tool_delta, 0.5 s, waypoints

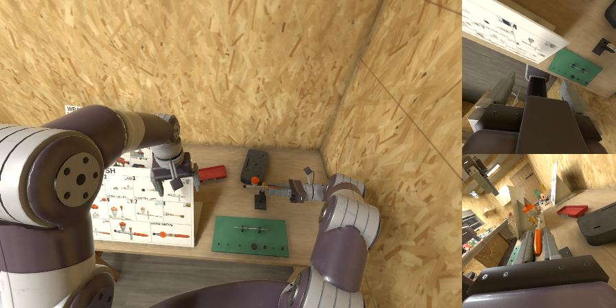R 159 708 488, -100 0 9, 8 37 93, 20. L -152 522 364, 0 100 0, 99 0 17, 94. Base. Camera 813, 0 72 69, 100 0 0

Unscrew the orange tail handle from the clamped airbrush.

R502496500500500625500 L500500500500500500500 B500500500
